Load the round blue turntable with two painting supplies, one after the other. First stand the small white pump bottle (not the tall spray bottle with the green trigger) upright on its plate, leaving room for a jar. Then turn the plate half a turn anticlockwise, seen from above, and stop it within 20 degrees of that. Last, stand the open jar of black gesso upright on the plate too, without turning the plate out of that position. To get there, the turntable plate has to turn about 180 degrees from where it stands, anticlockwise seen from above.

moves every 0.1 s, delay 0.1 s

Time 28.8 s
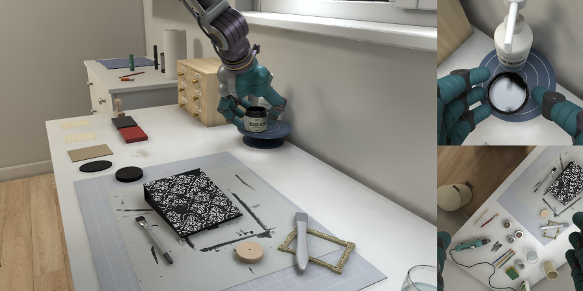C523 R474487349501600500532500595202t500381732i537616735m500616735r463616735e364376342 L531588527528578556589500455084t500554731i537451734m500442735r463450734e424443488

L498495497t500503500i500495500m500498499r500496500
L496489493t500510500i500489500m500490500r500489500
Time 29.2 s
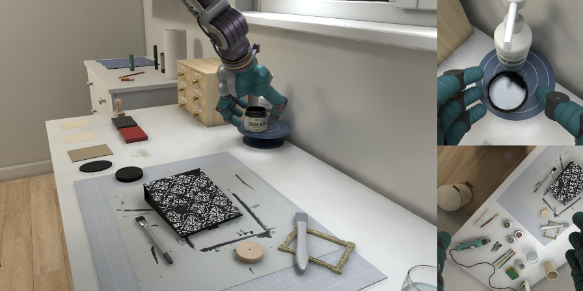C523 R474487350500600500532500595202t500381732i537616735m500616735r463616735e364376342 L531587526528578556589500455095t500560732i537442734m500437734r463442734e424442487

L487464477m500496500
L487461475m500501500r500497500
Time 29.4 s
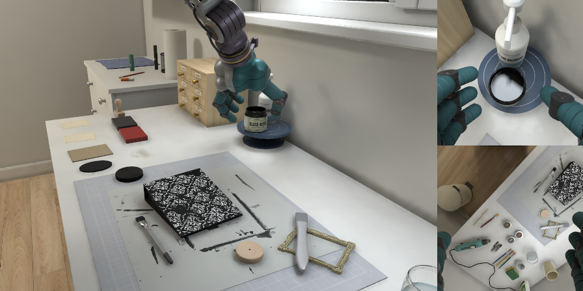C523 R474487349500600500532500595202t500381732i537616735m500616735r463616735e364376342 L529581523529578556589499455113t500569732i537433735m500428735r463433735e423436486

L487460475m500503500
L487461477m500502500
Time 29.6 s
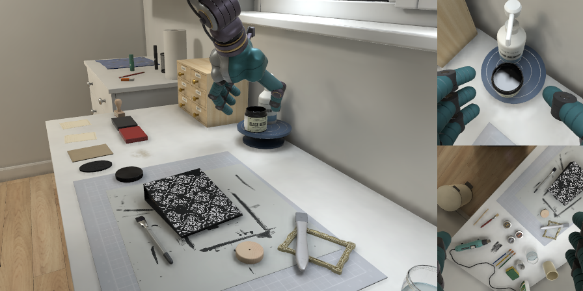C523 R474486349500600500532500595202t500381732i537616735m500616735r463616735e364376342 L526573517530578556589499454116t500572732i537430734m500428735r463431734e421428485

L489465479
L491473484
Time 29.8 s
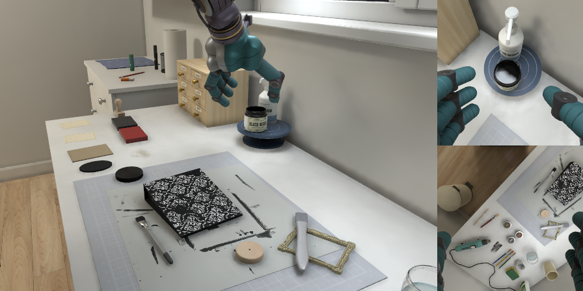C523 R474487349500600500532500595202t500381732i537616735m500616735r463616735e364376342 L523563511530578555589499454115t500572732i537430734m500429735r463430735e417418483

L494483491
L497492496
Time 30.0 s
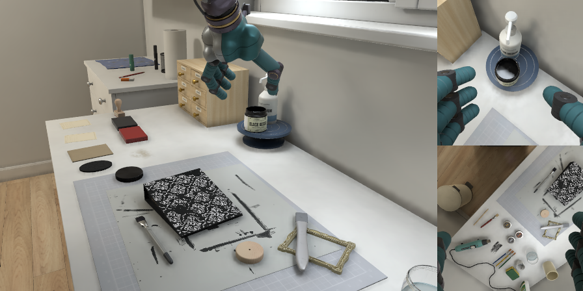C523 R474487349500600500532500595202t500381732i537616735m500616735r463616735e364376343 L521559508529578556589499454115t500572732i537430734m500429735r463430735e416415483

hold
hold
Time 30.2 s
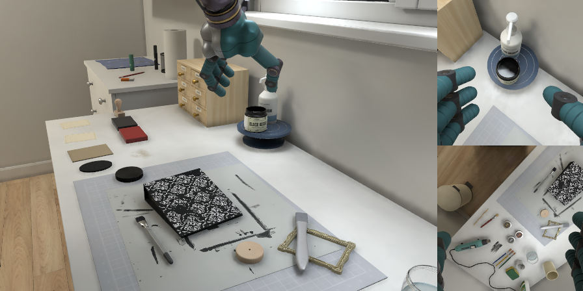C523 R474487349500600500532500595202t500381732i537616735m500616735r463616735e364376343 L521558508529578556589499455115t500572732i537430734m500429735r463430735e416415483

hold
hold
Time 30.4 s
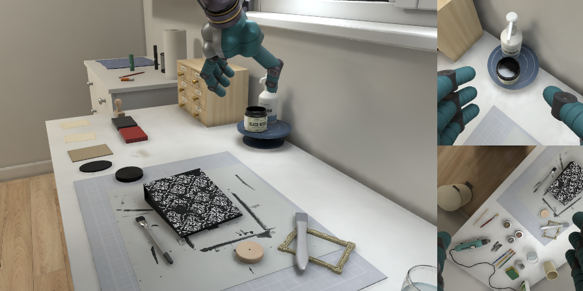C523 R474487350500600500532500595202t500381732i537616735m500616735r463616735e364376343 L521558508528578556589500455115t500572732i537430734m500429735r463430735e416415483

hold
L498496499
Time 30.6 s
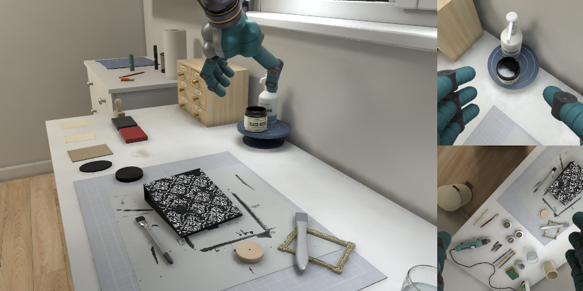C523 R474487349501600500532500595202t500381732i537616735m500616735r463616735e364376342 L521558508528578556589500455115t500572732i537430734m500429735r463430735e416415482

hold
L498497499
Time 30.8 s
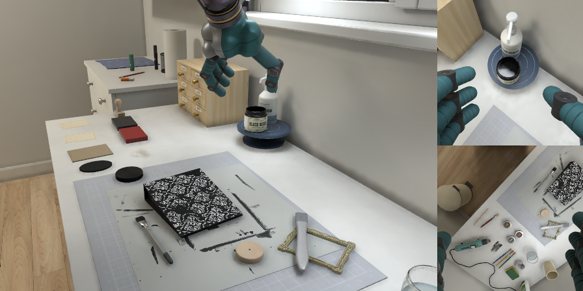C523 R474487349501600500532500595202t500381732i537616735m500616735r463616735e364376342 L521558508528578556589500455115t500572732i537430734m500429735r463430735e416415482

hold
hold
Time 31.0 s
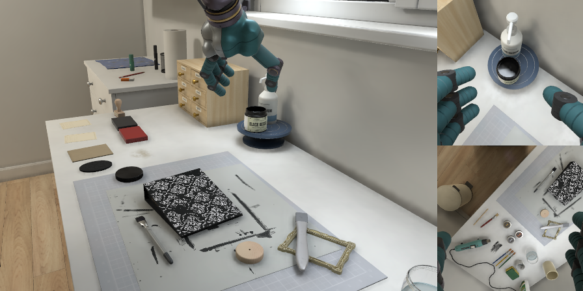C523 R474487349501600500532500595202t500381732i537616735m500616735r463616735e364376342 L521557508528578556589500455115t500572732i537430734m500429735r463430735e416415482

hold
hold
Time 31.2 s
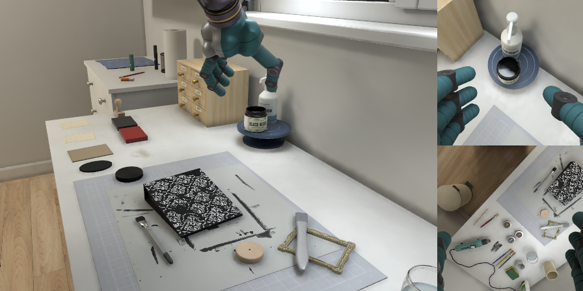C523 R474487349501600500532500595202t500381732i537616735m500616735r463616735e364376342 L521558508528578556589500455115t500572732i537430734m500429735r463430735e416415482

hold
hold
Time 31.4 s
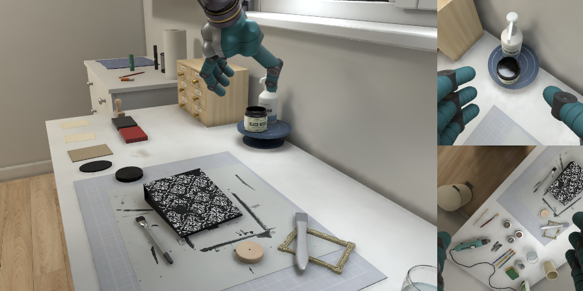C523 R474487349501600500532500595202t500381732i537616735m500616735r463616735e364376342 L521558508528578556589500455115t500572732i537430734m500429735r463430735e416415482

hold
hold
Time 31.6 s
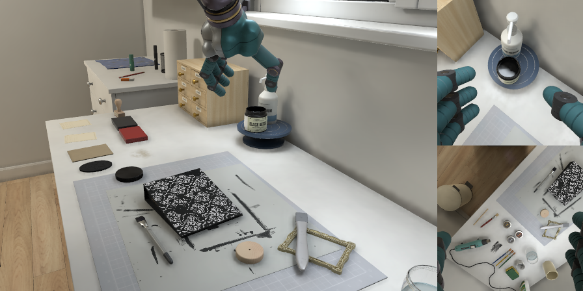C523 R474487349501600500532500595202t500381732i537616735m500616735r463616735e364376342 L521558508528578556589500455115t500572732i537430734m500429735r463430735e416415482

done
